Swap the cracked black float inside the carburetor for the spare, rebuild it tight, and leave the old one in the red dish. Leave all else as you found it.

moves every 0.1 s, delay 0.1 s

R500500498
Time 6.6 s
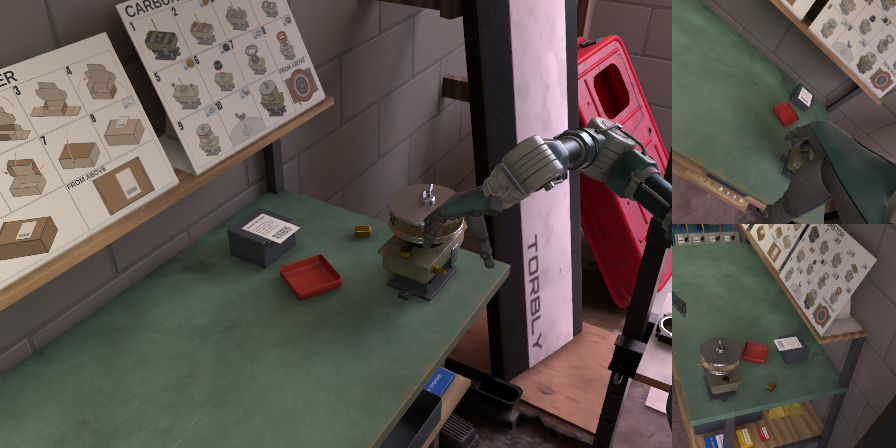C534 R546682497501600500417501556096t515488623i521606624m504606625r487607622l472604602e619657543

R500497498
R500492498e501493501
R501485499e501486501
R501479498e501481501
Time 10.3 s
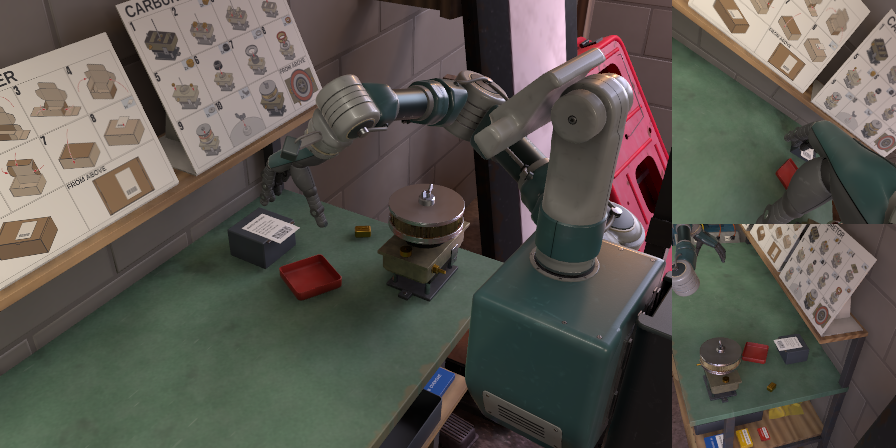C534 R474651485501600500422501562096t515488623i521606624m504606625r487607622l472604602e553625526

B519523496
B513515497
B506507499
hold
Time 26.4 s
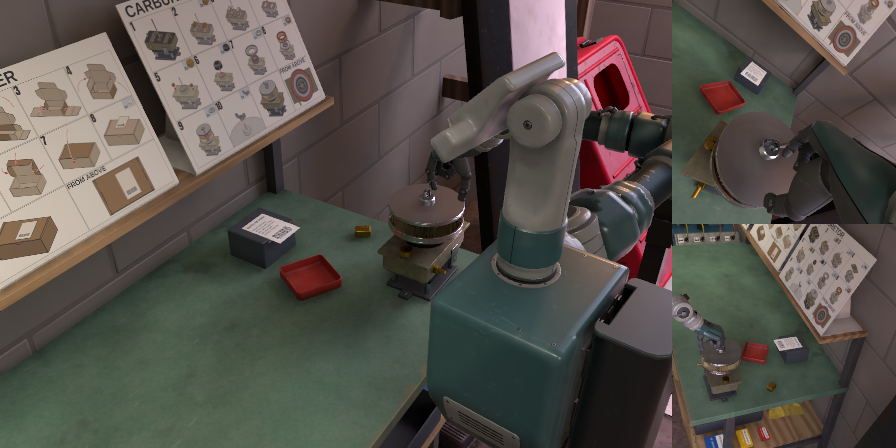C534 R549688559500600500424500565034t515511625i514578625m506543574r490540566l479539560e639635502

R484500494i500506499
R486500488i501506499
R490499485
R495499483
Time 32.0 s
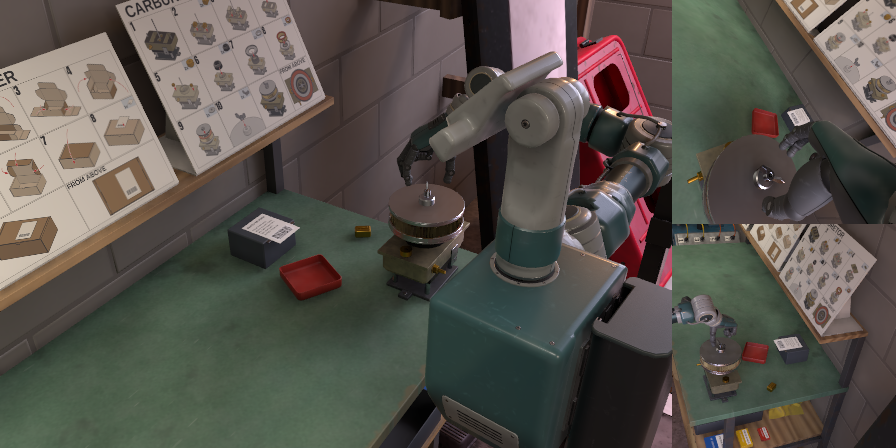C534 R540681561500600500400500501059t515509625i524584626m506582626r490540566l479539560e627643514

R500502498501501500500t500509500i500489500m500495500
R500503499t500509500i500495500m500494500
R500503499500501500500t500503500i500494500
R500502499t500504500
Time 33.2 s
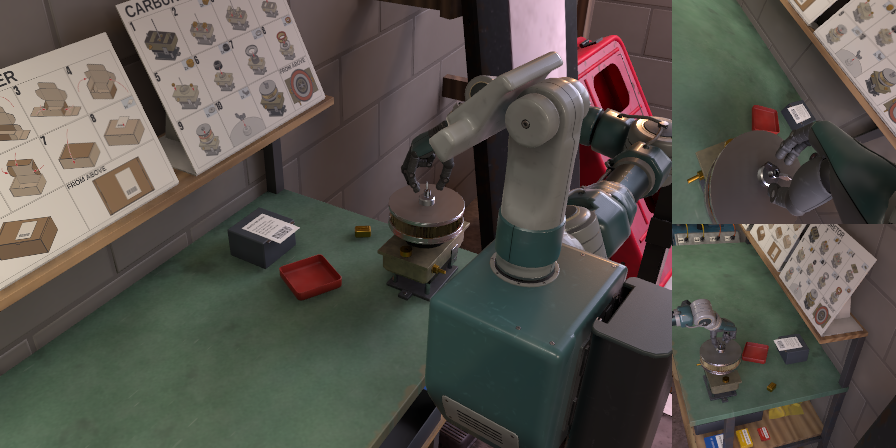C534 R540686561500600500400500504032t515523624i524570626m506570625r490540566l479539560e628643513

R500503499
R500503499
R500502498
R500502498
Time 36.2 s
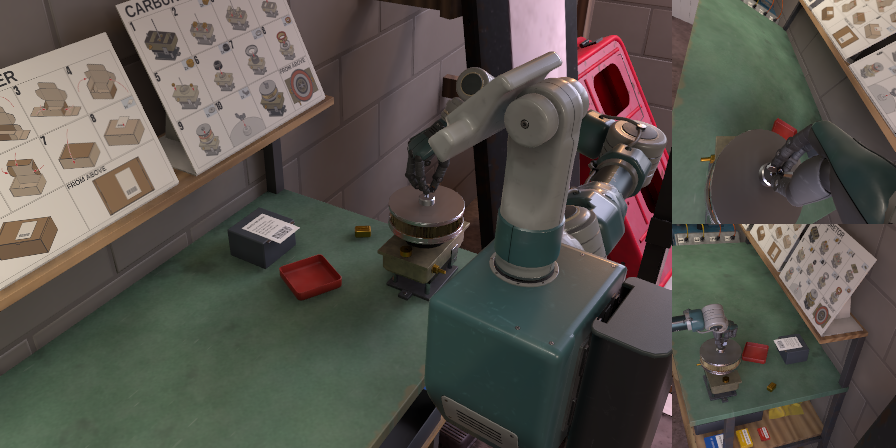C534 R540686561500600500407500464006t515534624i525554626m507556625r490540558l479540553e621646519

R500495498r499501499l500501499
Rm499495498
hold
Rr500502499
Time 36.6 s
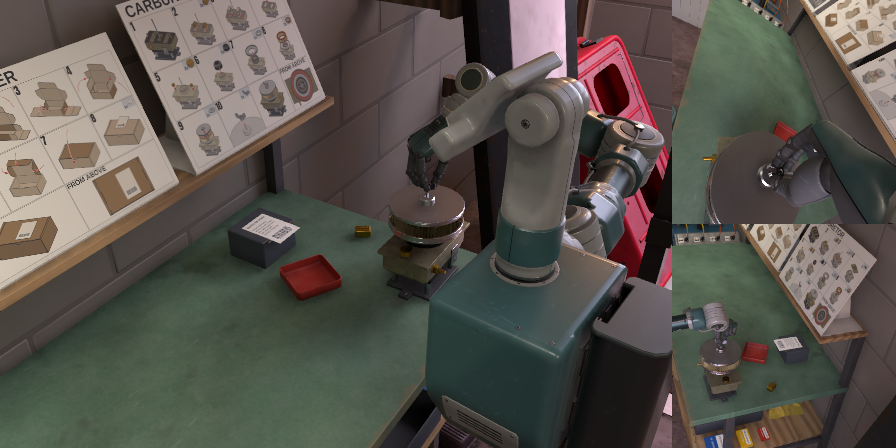C534 R540684561500600500408500462007t515534624i524555626m506556625r490542557l478541551e620647519

hold
R500495498
R499483498
R494480493500503500500
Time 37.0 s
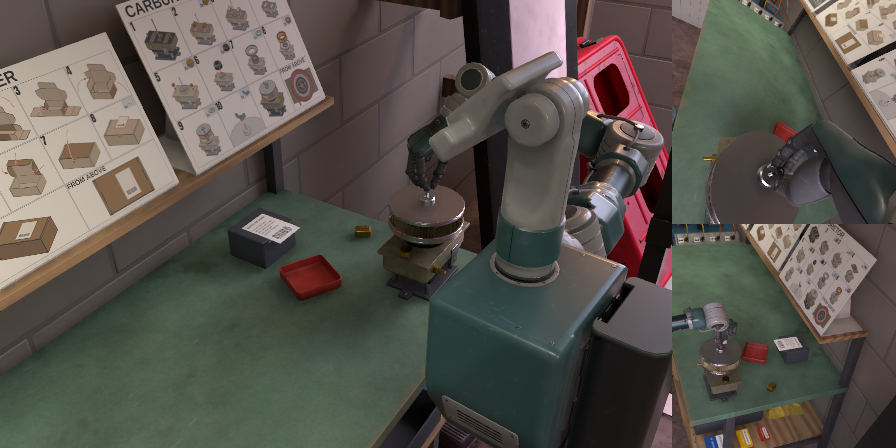C534 R540684561500600500408500462006t515534624i524555626m506556625r490543556l478542551e620647519

R481493481500509500500
R470508471501514500500
R466517466500516500500
R465520466500517501500t501513496i498493498m500494497
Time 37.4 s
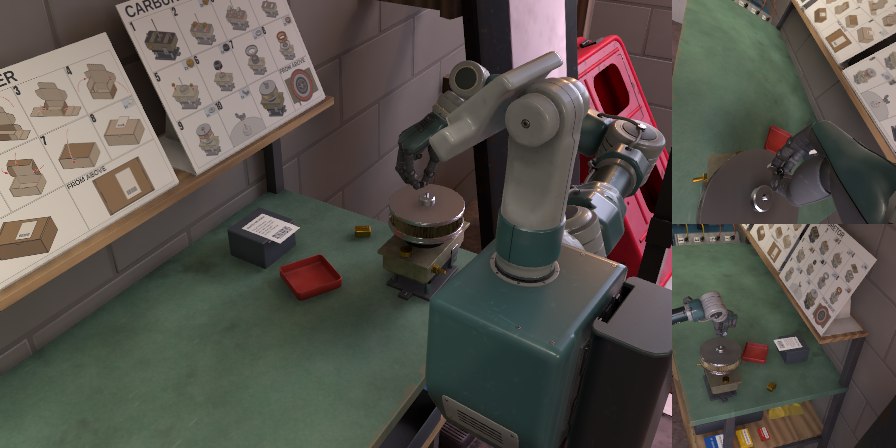C534 R533681554501600500404501473006t515534624i524555626m506556625r490543556l478542551e621646519

R464521467500517501500t501514496
R464522466500517501500t501515495i498492497m500493497
R464522466500517501500
R465521466500517501500e481508511
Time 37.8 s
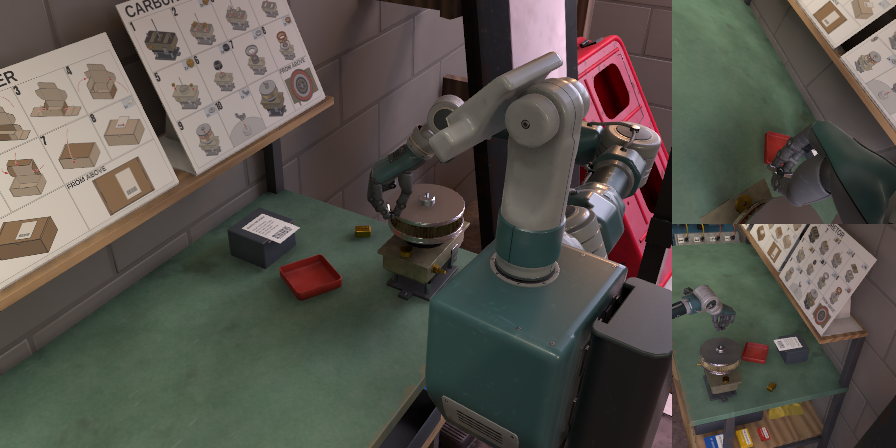C534 R517690540501600500400501498006t515535624i524555626m506556625r490543556l478542551e619648520

R465521465500517501500
R464520465500517501500
R465521466499518500500
R465521467500518500500
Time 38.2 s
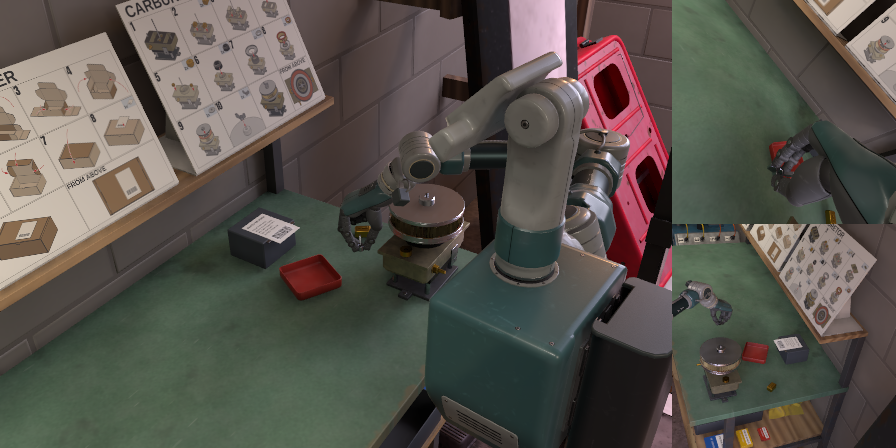C534 R502700526500600500403500523006t515535624i524555626m506556625r490543556l478542551e608653526

R464521466500517501500
R465521466500517501500
R465521466500518500500e443527502
R465521466500518500500e440526497
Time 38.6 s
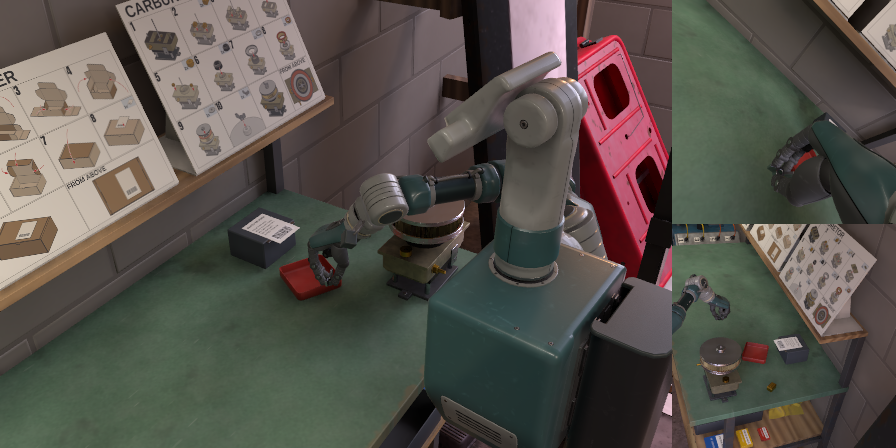C534 R487709512500600500412500548006t515535624i524555626m506556625r490543556l478542551e586665530

R465521466500517500500
R466522466500517500500
R466522466500517500500
R469526470500515500500
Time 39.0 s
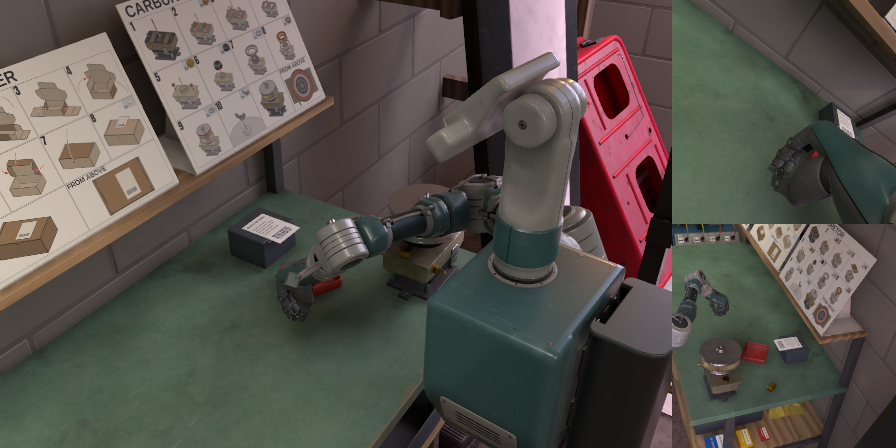C534 R472719498500600500428500569006t515535624i524555626m506556625r490543556l478542551e559677526

R479535479501510500500e470520480
R490538489501505500500e488517486
R497532496500502500500e499513492
R500523498e502509495
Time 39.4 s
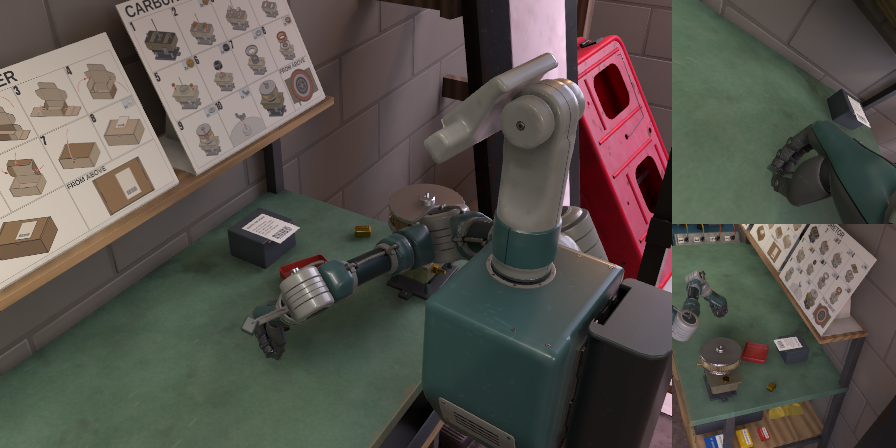C534 R462733488500600500440500580006t515535624i524555626m506556625r490543556l478542551e545687517

hold
R500502498
hold
R500500499
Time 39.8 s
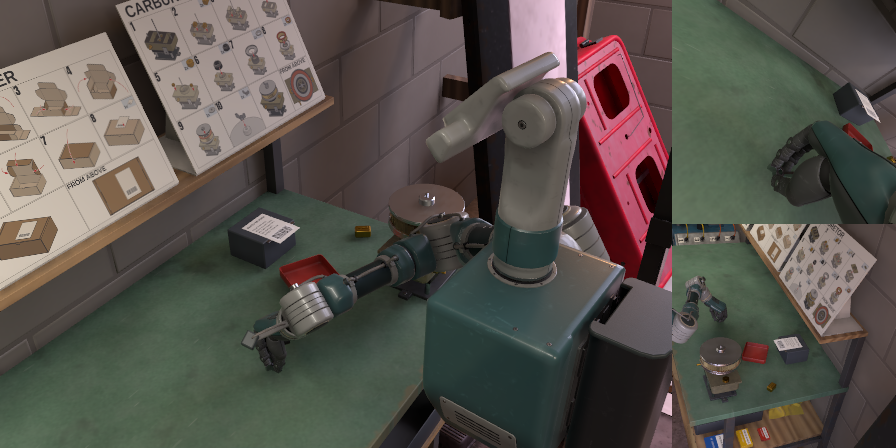C534 R462739488500600500440500580006t515535624i524555626m506556625r490543556l478542551e545689516

R500502499
R500507499
R500510499
R500509499
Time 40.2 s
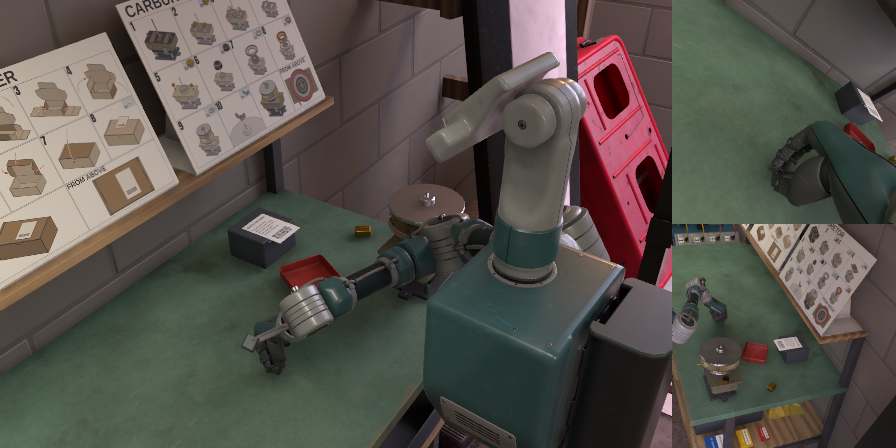C534 R462741488501600500440501580006t515535624i524555626m506556625r490543556l478542551e546689515

R500506499
hold
R500504499
hold
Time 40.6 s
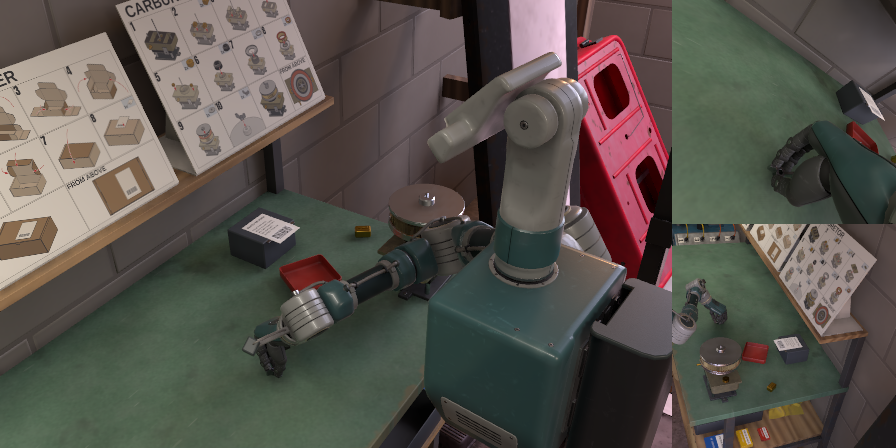C534 R462742488500600500440500580006t515534624i524554625m506556625r490543556l478542551e546690515

Rt503515495m500493496
Rt502509498i499496499m500496498
Rt500502500i500499500m500499500
Rt500499500i500501500m500501500
R501504498t500499500i500502500m500502500
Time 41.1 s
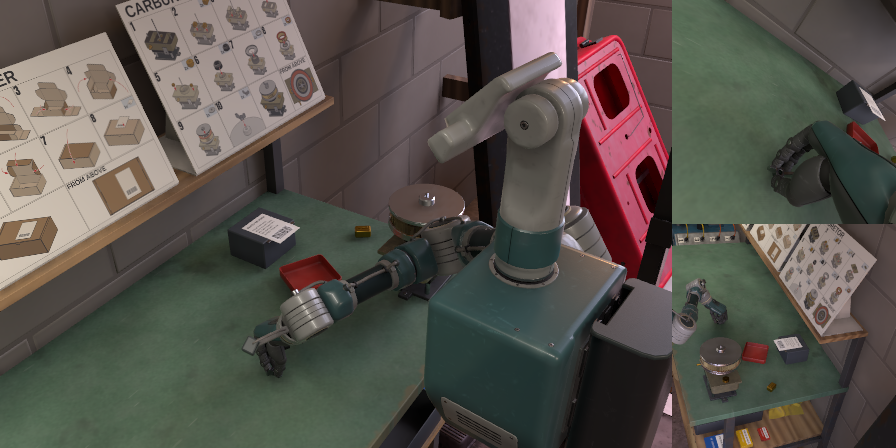C534 R461742489500600500440500580007t514534625i524555626m506556625r490543556l478542551e546690515

Rt500498500i500503500m500502500
Rt501497500i500503500m500502500
Rt501491500i500511500m500509500r500498502l500499502
Rt501484500i501519499m500516499r500499504l500499503
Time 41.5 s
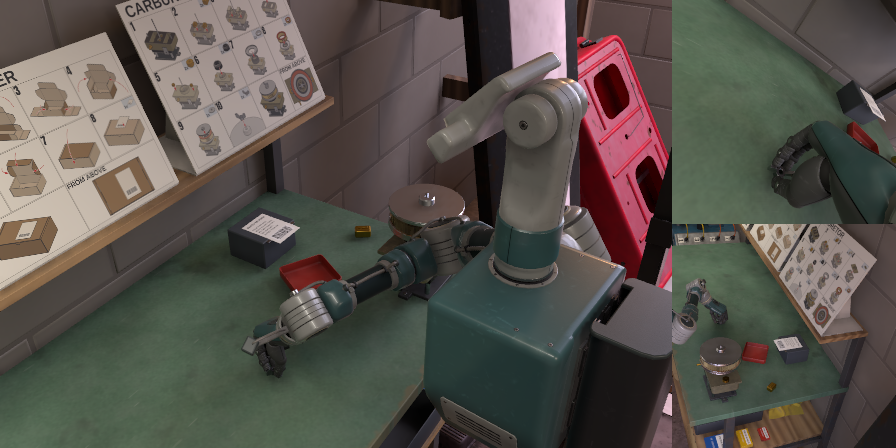C534 R461742488500600500440500580009t514533624i524556625m506558625r490543556l478542551e546690515

Rt501476500i501526499m499523499r500497504l501497504
Rt501476499i499523498m499520499r500499505l501499505
Rt501479500i499508500m500506501r500500504
Rt500491500i500499501m501500501r500500505l500500504
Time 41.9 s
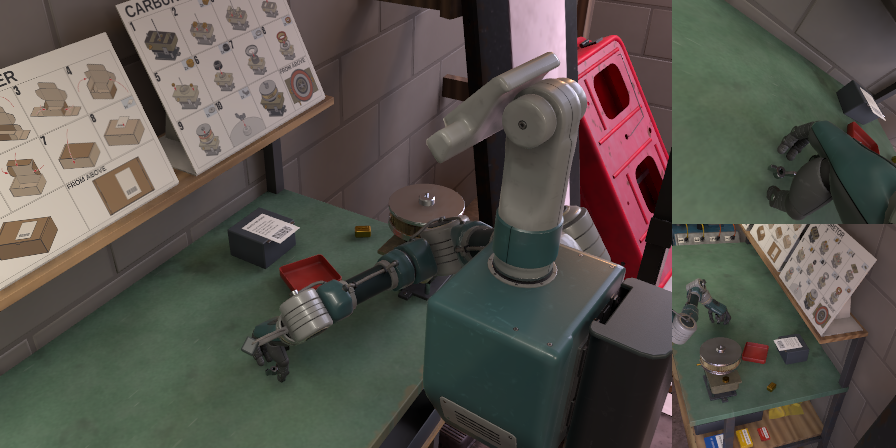C534 R461743489500600500440500580051t515516623i524582624m506581624r490540561l479539556e546690515

Rt499502501i500493502m501496501
R501503498500500500500i500494501m500496501
Rt500507501m500495501
R501503498m500497500
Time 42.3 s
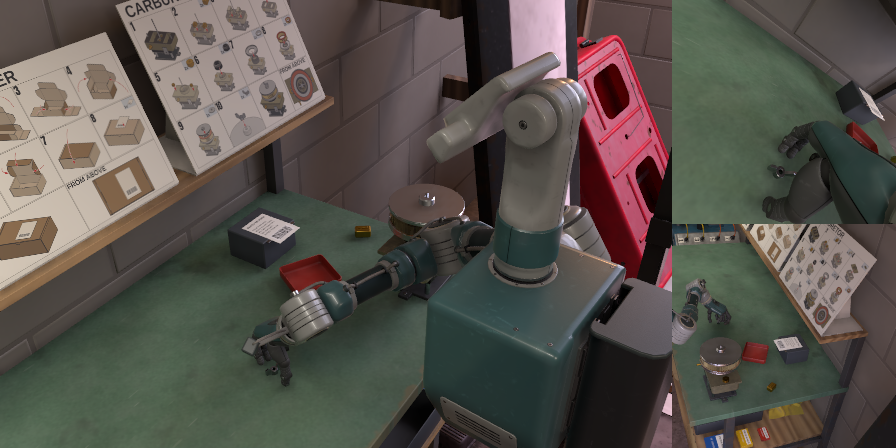C534 R461742489500600500440499580058t515507624i524580626m506581625r490540566l478539559e546690515

Rt500506500
hold
Rt500506500
hold
Ri500498500m500498500
Rt501510499i500495499m500496499r500500498l501500498
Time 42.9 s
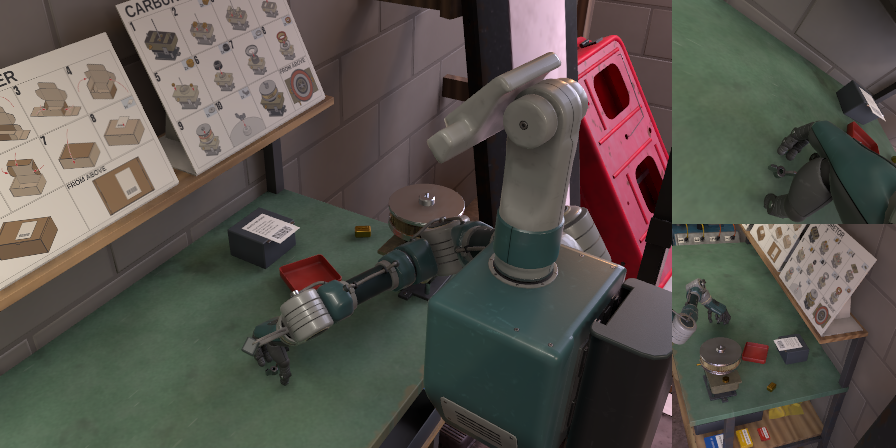C534 R461742488500600500440500580052t515511624i523577625m506578625r490540566l478539559e546690515

Rt501516499i500493499m500493499r500500497
Rt501517498i500494499m500494499l501500497
Rt500501501i500504501m500503501r500500502l500500502
Rt500496501r500500502l500500502
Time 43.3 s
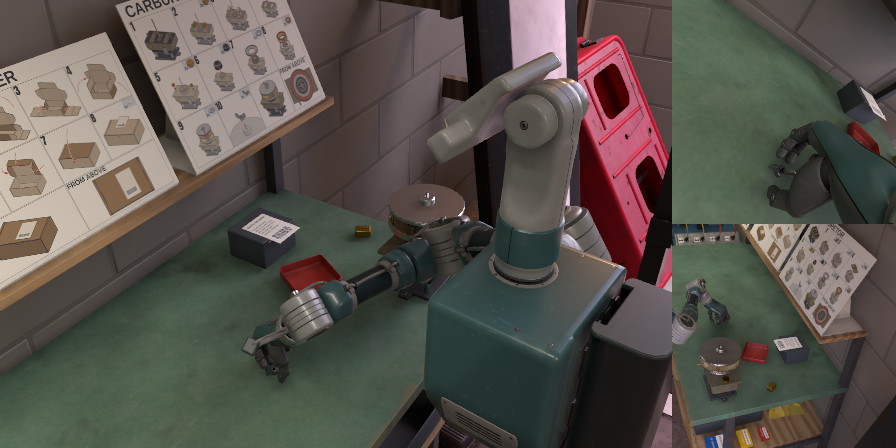C534 R461742488500600499440500580034t515522623i523571624m506571624r490540563l479539557e546691515

Rt500493501i500506501r500500502
Rt500493500i500504500r500500501
R502499498t500492501
R502489498m500501500
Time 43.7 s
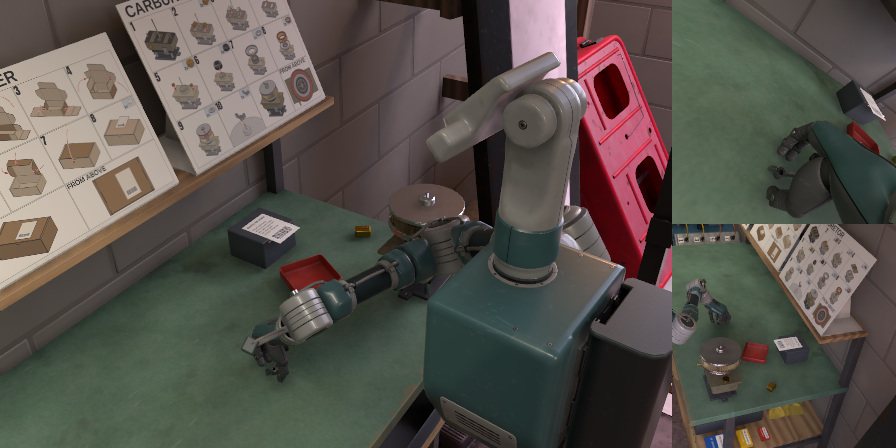C534 R461742489500600500440500580044t515518624i523577625m506577625r490540566l479539559e546690515

R501476498
R501466498t500502500i500499500e495485507
R506463503t500503499e501482511
R517465515500499500500t500503499e517481517
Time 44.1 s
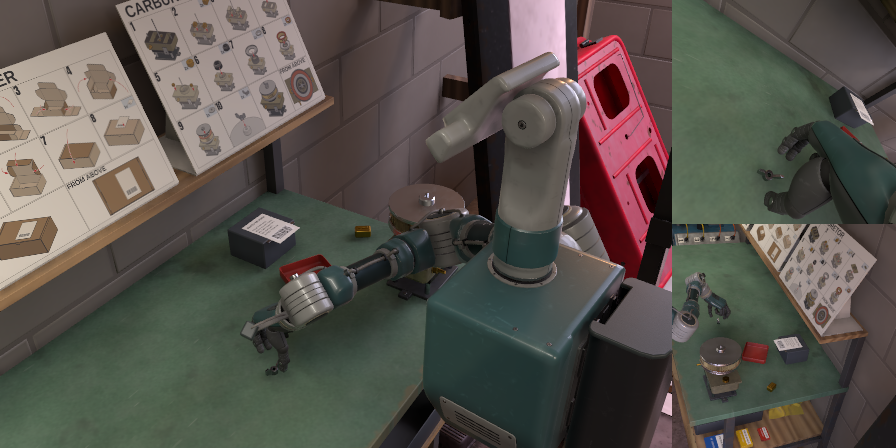C534 R462731488500600500440500580049t515514625i523578625m506577625r490540566l479539559e545687516

R528469525500498500500
R535473531500497500500
R536476532500497500500
R536476531501497500500
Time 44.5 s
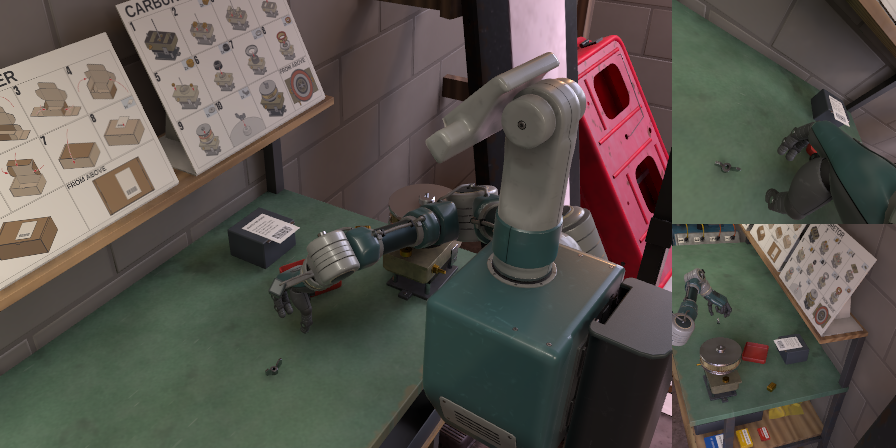C534 R474719500500600500437500578047t515516624i523578625m506577625r490540566l479539559e557679525

R536476531501497499500e551474512
R536477532500497499500e552471508
R536477532500497500500
R536477532500497500500
